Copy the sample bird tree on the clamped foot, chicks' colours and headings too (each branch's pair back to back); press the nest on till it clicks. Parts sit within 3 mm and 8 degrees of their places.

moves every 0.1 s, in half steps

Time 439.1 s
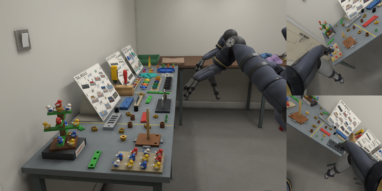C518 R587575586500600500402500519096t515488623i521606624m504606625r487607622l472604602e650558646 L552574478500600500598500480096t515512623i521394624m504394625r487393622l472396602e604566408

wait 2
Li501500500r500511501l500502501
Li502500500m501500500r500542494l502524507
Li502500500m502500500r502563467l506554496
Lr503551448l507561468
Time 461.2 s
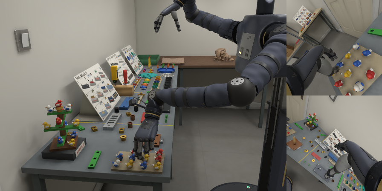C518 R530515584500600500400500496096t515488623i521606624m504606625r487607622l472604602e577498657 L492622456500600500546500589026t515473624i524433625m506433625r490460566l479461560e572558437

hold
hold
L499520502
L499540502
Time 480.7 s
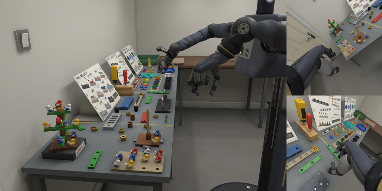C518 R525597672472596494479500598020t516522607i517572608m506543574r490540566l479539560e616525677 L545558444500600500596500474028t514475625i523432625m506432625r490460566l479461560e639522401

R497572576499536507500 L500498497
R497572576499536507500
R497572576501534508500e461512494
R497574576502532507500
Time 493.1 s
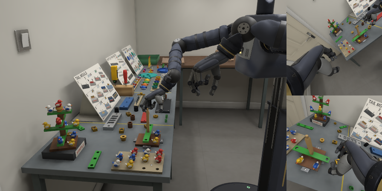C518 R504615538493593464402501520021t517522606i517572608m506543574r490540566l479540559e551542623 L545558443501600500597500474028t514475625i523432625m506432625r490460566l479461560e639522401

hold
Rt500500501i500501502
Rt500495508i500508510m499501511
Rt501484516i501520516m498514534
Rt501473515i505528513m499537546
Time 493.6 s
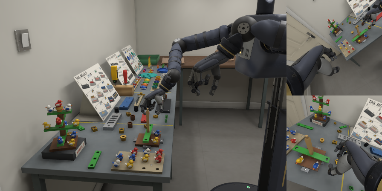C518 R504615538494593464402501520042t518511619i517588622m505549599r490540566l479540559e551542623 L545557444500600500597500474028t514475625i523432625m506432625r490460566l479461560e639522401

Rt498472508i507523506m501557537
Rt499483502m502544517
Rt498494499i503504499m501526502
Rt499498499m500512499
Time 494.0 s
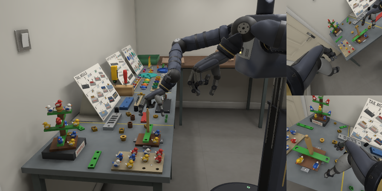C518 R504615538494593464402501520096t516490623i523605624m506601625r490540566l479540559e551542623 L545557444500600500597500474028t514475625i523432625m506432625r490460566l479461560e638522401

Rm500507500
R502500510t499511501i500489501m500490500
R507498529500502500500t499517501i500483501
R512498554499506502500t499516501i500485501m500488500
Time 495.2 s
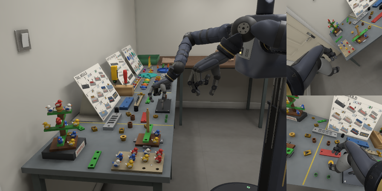C518 R514613585488593465406501535038t515520624i523574625m506574625r490540566l479540559e574536658 L545557444500600500597500474028t514475625i523432625m506432625r490460566l479461560e639522401

R525494604500512500500t501505499i500497499m500497499
R523494603500512500500t500501500i500499500m500499500e576478550
R523494603500512500500t500506499i500498500m500497499r500500499l500500499e577472546
R523494603500512500500t500498501i500501501m500500501r500499500l500499500
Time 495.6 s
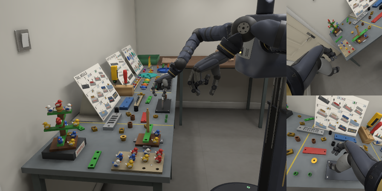C518 R519611607484593466410500543033t515524624i523572625m506572625r490540566l479540559e591531669 L545558444501600500597500474028t514475625i523432625m506432625r490460566l479461560e639522401

R525496604501512498500r500500501
R525494604500512500500r500500501l500500501
R525494604500510500500
R525494604500510500500
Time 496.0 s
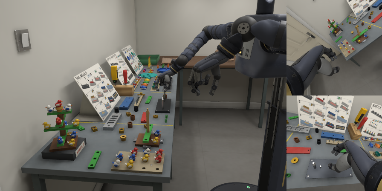C518 R525610629482593467413500550036t515521625i523573626m506573626r490540567l479539560e609528676 L545557444501600500597500474028t514475625i523432625m506432625r490460566l479461560e639522401

R523494603500512500500
R523496603500512500500
R523498603500510500500
R525504604500510500500
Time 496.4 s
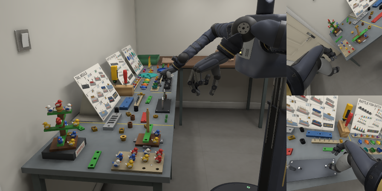C518 R529609649479593469417501556036t515521625i523573626m506573626r490540567l479539560e623524678 L545557444500600500597500474028t514475625i523432625m506432625r490460566l479461560e639522401

R523512603500510500500
R521528593500510500500
R515550575500508500500
R513562550500506500500
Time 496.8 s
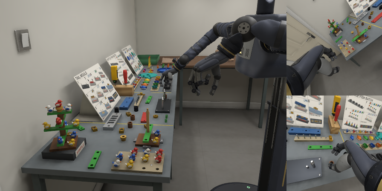C518 R534617670477593470422501562036t515521625i523573626m506573626r490540567l479539560e627523678 L545557444500600500597500474028t514475625i523432625m506432625r490460566l479461560e639522401

R505554522500504500500
R501536506
R500516497502502501500
hold
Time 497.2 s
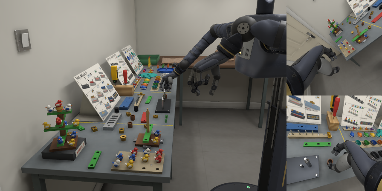C518 R534624672476593470423500563036t515521625i523573626m506573626r490540567l479539560e623525678 L545557444500600500597500474028t514475625i523432625m506432625r490460566l479461560e639522401

hold
hold
R498522499
R498542496
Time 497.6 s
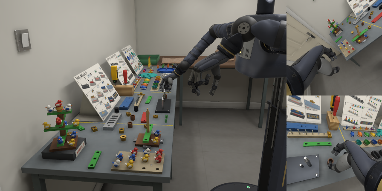C518 R534627671476593471423500563036t515521625i523573626m506573626r490540567l479539560e621526678 L545557444500600500597500474028t514475625i523432625m506432625r490460566l479461560e639522401

R499546494
R500538497
R501528498
R501518498
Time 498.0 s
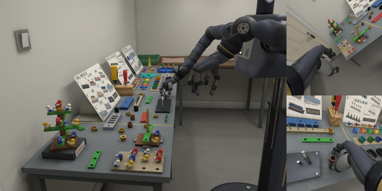C518 R534634671476593471423500563036t515521625i523573626m506573626r490540567l479539560e615529677 L545557444501600500597500474028t514475625i523432625m506432625r490460566l479461560e639522401

R501510498
hold
hold
Rt500506500i500495500m500495500
Rt500507500i500494500m500494500
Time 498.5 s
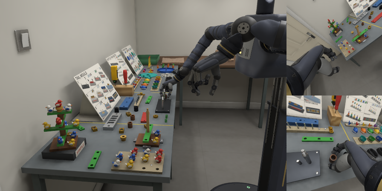C518 R534635670476593471423500563035t515522625i523572626m506572626r490540567l479539560e614529677 L545557444500600500597500474028t514475625i523432625m506432625r490460566l479461560e639522401

Rt500507500i500494500m500494500
Rt500506500i500494500m500494500
Rt500505500i500494500m500494500
Rt500501499i500494499m500499499
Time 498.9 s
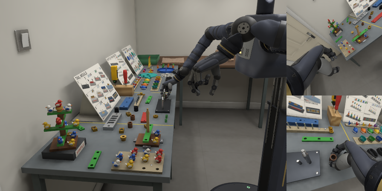C518 R534635671476593471423500563021t515529625i524564626m506565626r490540567l479539560e614529677 L545557444500600500597500474028t514475625i523432625m506432625r490460566l479461560e639522401

Rt500504499i500498499m500498499r500500499
Rt500510497i500497499m500496498r500500498l500500498
Rt501514497i499497499m500495499r500500497l501500497
Rt501510497r500500497
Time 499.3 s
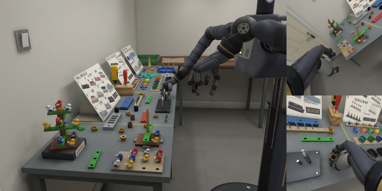C518 R534635671476593471423500563019t515530625i524564626m506564626r490540565l479539558e614529677 L545557444500600500597500474028t514475625i523432625m506432625r490460566l479461560e639522401

Rt501509498m500495498r500500497l501501497
Ri499495499r500500497
Rr500500497l500500498
Rr500500497l500500498
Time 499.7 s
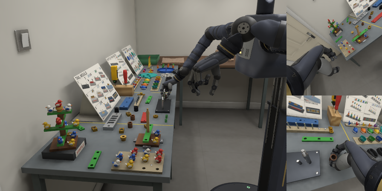C518 R534635671476593471423500563019t515530625i523564626m506564625r490540561l479540555e614529677 L545557444500600500597500474028t514475625i523432625m506432625r490460566l479461560e639522401

Rt501510497l500500498
R500496500r500501497l500501498
R500484500t501511497l500501498
R500468500i499495498m500495498l500501498
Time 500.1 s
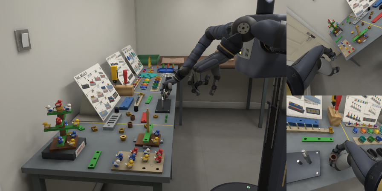C518 R534634671476593471423500563019t515530624i523564626m506564625r490541558l479541553e615529677 L545557444501600500597500474028t514475625i523432625m506432625r490460566l479461560e639522401

R498442499500496500500r500501499
R496420492500494500500l500501499
R488408474500494500500t501512497i500494498m500494498r499501499
R479410454501492498500r499501499
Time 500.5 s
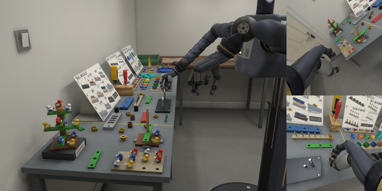C518 R533618668477593470421500561019t515530624i524564625m506564625r490542557l478542551e625524678 L545557444500600500597500474028t514475625i523432625m506432625r490460566l479461560e638522401

R468424432501490498500
R460444417500490500500r500501499
R454462405500490500500
R451474402500490500500
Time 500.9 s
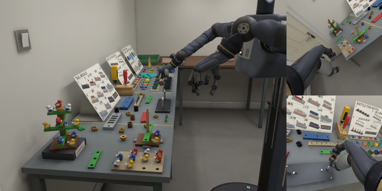C518 R525605651479593470417500556018t515530624i524563625m506564625r490543556l478542551e623524678 L545557444500600500597500474028t514475625i523432625m506432625r490460566l479461560e639522401

R453480401500490500500
R453484401500490500500
R454484399500490500500
R455486398500490500500e420512480
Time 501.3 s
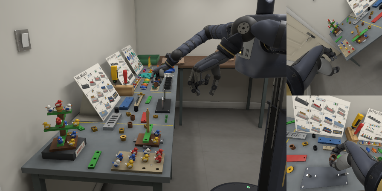C518 R515601630482593468413500549018t515530624i524563625m506564625r490543556l478542551e608528676 L545557444500600500597500474028t514475625i523432625m506432625r490460566l479461560e639522401

R459486396500490500500e415506474
R462484395500488500500
R465484395500488500500
R468484395500490503500
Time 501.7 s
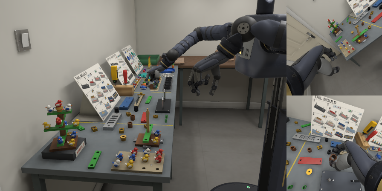C518 R507598607485593467409500542018t515530624i524563625m506564625r490543556l478542551e590529669 L545558444500600500597500474028t514475625i523432625m506432625r490460566l479461560e639522401

R472484393500490503500
R476484391500490500500e421502447
R479484391500490500500
R482482391500490500500
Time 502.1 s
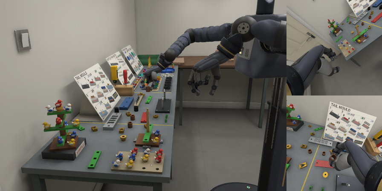C518 R501595584486593466406499535018t515530624i524563625m506564625r490543556l478542551e573531658 L545558444500600500597500474028t514475625i523432625m506432625r490460566l479461560e638522401

R487484390500490500500
R490484390502490501500e435500428
R493484390502490501500e438494422
R497484388500490500500e445496423
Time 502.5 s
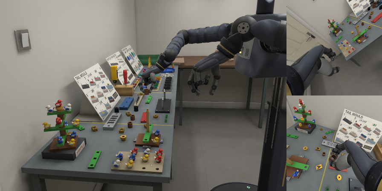C518 R499591560489593466404499528018t515530624i524563625m506564625r490543556l478542551e560531643 L545557444500600500597500474028t514475625i523432625m506432625r490460566l479461560e638522401

R499486389500492500500e452504421
R499484389499492502500e455502413
R499486389499490502500e461498413
R499488389500490500500e466500409
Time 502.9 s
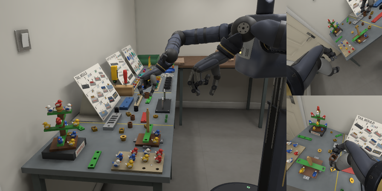C518 R499589536491593465402499521018t515530624i524563625m506564625r490543556l478542551e550531625 L545557444500600500597500474028t514475625i523432625m506432625r490460566l479461560e638522401

R499490392500492500500e472500406
R500498401500494500500
R501512430
R501522462499498502500
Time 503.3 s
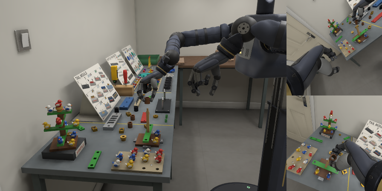C518 R499589515493593465401499517018t515530624i524563625m506564625r490543556l478542551e545533607 L545558443501600500597500474028t514475625i523432625m506432625r490460566l479461560e639522401

R500516487
hold
hold
hold
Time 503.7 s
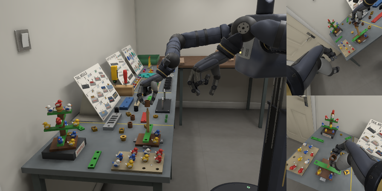C518 R499591514493593464401499516018t515530624i524563625m506564625r490543556l478542551e545534605 L545557444500600500597500474028t514475625i523432625m506432625r490460566l479461560e639522401

R500502500504500498500
R500502500507500498500
R500502500507500498500t502512497i498494499
R500504500505500497500
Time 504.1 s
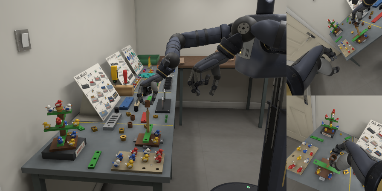C518 R499591514494594468401499516018t516530624i524563625m506564625r490543556l478542551e545534603 L545558443500600500597500474028t514475625i523432625m506432625r490460566l479461560e639522401

R500514500504500498500
R501524498
R501528498
R500524500
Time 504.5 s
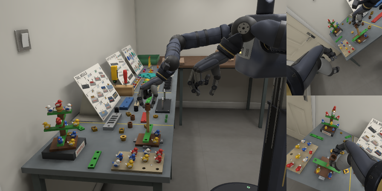C518 R499595514495595469401500516018t516530624i523564626m506564625r490543556l478542551e545536602 L545558443500600500597500474028t514475625i523432625m506432625r490460566l479461560e639522401

R499528502e501510496
R502536501e501510493
R500550500e503524490
R500566500
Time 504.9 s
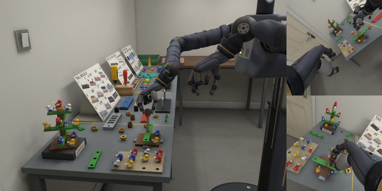C518 R499603514495595469401500516018t516530625i523564626m506564625r490543556l478542551e546539601 L545557444500600500597500474028t514475625i523432625m506432625r490460566l479461560e639522401

R500574500
R500572500
R500560500
R502546501e506520490
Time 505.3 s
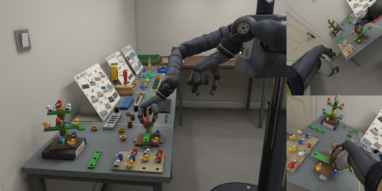C518 R499618514495595469401500516018t516530625i523564626m506564625r490543556l478542551e548548598 L545557444500600500597500474028t514475625i523432625m506432625r490460566l479461560e639522401

R502530501t500512497
R500520500
R500510500
hold
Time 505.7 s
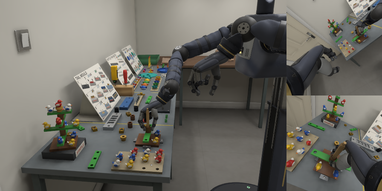C518 R499623514495595469401500516018t516530625i523563626m506564625r490543556l478542551e549550597 L545557444500600500597500474028t514475625i523432625m506432625r490460566l479461560e639522401

hold
Rt500509497i500495498m500496498
Rt500503499i500498499m500499499
Rt500499500i500501500m500501500
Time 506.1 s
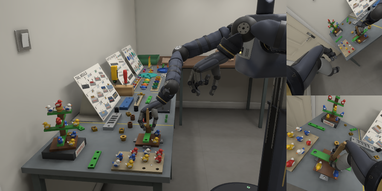C518 R499623514495595469401500516020t516529624i524564625m506564625r490543556l478542551e549550597 L545558443501600500597500474028t514475625i523432625m506432625r490460566l479461560e639522401

Rt500498500i499503500m500502500
Rt500497500i499504500m500503500
Rt500496500i500504500m500504500
Rt500493500i500507500m500507500r500500503l501498503
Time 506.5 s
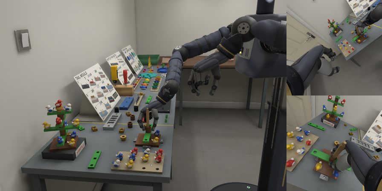C518 R499623514495595469401500516028t516525625i523568625m506568625r490543556l478542551e549550597 L545558443500600500597500474028t514475625i523432625m506432625r490460566l479461560e639522401

Rr500499504l500499503
Ri500504500r500498507l501498505
Rt499499500r500499504l500499503
R500498500r500501504
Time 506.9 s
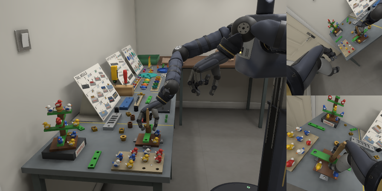C518 R499623514495595469401500516037t515521625i523573625m506573625r490541562l478540556e549550597 L545557444500600500597500474028t514475625i523432625m506432625r490460566l479461560e639522401

R500484500r500500502l500500502
R500466500t500505500i500496500m500496500r500499503l501499504
R499446502503494500500i500495500m500495500
R501432498506486499500t500501500i500499500m500499500e487452515
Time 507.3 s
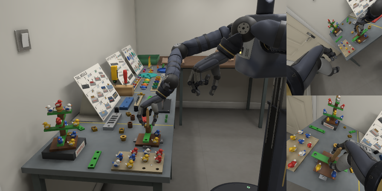C518 R499615514495595470401499513029t515525625i523569625m506569625r490540566l479539560e548547599 L545558443501600500597500474028t514475625i523432625m506432625r490460566l479461560e639522401

R503414500508476499500t500506499i500498499m500498499l500500499e483432517
R506402499511470499500t500500499i501500500m500499500l500501500
R513394497511468499500t500504499i500497500m500497500l500500499
R522396495511468499500t501506498i500496499m500496499r500500497l500501498
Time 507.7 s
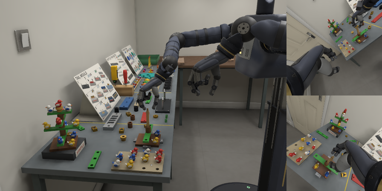C518 R501594513501597477400499492025t515527624i524568625m506567625r490540566l479539559e545532603 L545558443501600500597500474028t514475625i523432625m506432625r490460566l479461560e639522401

R535408493511468499500t501510498i499494499m500495498l501500497e497434516
R545430493510472501500t500497501i500501500m500501500r500500501l500500501e498446512
R534474494507480501500r500500502l500500502e499476507
R517514496504488501500t499493502l500500502e500502500
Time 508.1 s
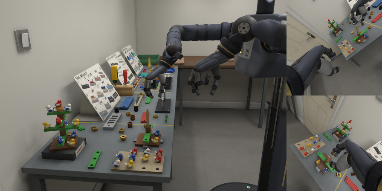C518 R509583512504599484403500474025t515527624i523567625m506567625r490540565l478539559e545522606 L545557443500600500597500474028t514475625i523432625m506432625r490460566l479461560e639522401

R504524498503494500500m500501501r500500501
hold
hold
hold
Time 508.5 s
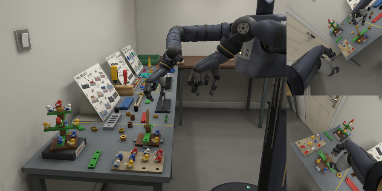C518 R509585512504599485404500472027t515526624i523568625m506568625r490540566l479539559e545523605 L545557443500600500597500474028t514475625i523432625m506432625r490460566l479461560e638522401

B501500501
B509500508
B522500521
L494502498500500500500 B537501536
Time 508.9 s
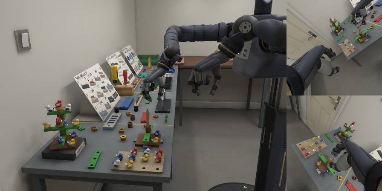C518 R505584507504599485405499469027t515526625i523568625m506568625r490540566l479539559e539523602 L544557440500600500597500478028t514475625i523432625m506432625r490460566l479461560e638522400

R491506495 B549502546
L492506494 B555503551
B555503551
B550502546
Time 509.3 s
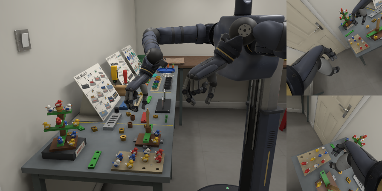C518 R489586485507599486410500456027t515526625i523568625m506568625r490540566l479539559e509523583 L537558424500600500600500491028t514475625i523432625m506432625r490460566l479461560e637522398

L506496502 B539501535
B525501523
B512500510
R506496508 L506496505 B513500502
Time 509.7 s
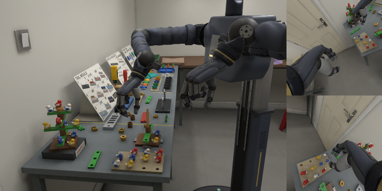C518 R482586472508599487414500450027t515526625i523568625m506568625r490540566l479539559e494523572 L533558415500600500600500498028t514475625i523432625m506432625r490460566l479461560e636522397

R505496507 L505496507 B524500501
B532500504
B528500503
hold
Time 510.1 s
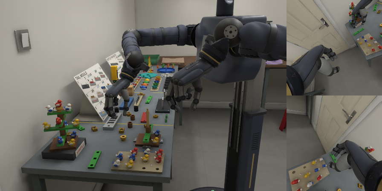C518 R469587468508599487414501449027t515526624i523568625m506568625r490540566l479539559e483523568 L521558411501600500600499499028t514475625i523432625m506432625r490460566l479461560e626522394

hold
L526490509
hold
hold
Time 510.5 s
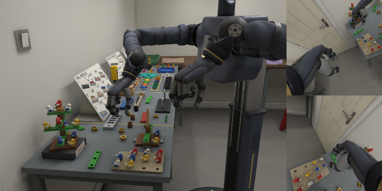C518 R474584470507599486414499449027t515526624i523568625m506568625r490540566l479539559e482523568 L526556412499600500600501499028t514475625i523432625m506432625r490460566l479461560e626522394

hold
hold
hold
hold
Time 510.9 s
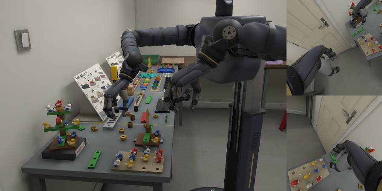C518 R470586468508599487414500449027t515526624i523568625m506568625r490540566l479539559e482523568 L522558411501600500600499499028t514475625i523432625m506432625r490460566l479461560e625522394

hold
R513516503502494501500
R513544500504486501500
R521568500507478504500
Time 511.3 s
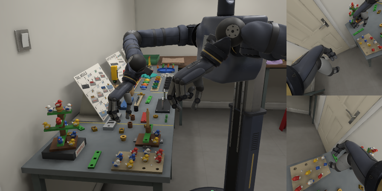C518 R474591469508599490418500443027t515526624i523568625m506568625r490540566l479539559e483526568 L524558411500600500600500499028t514475625i523432625m506432625r490460566l479461560e625522394

R530576502508472506500e502528494
R534582503509468508500
R531582503508466509500
R523586501506466508500
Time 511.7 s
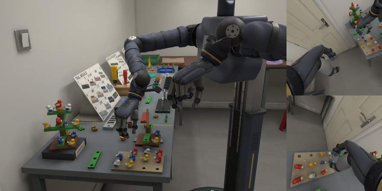C518 R481609470503600497434500425027t515526625i523568625m506568625r490540566l479539559e483533566 L524557412500600500600500499028t514475625i523432625m506432625r490460566l479461560e625523394

R516584500505470507500e507536488 L497502500
R508566499503480505500
R506544499502490504500
R504522501500496503500
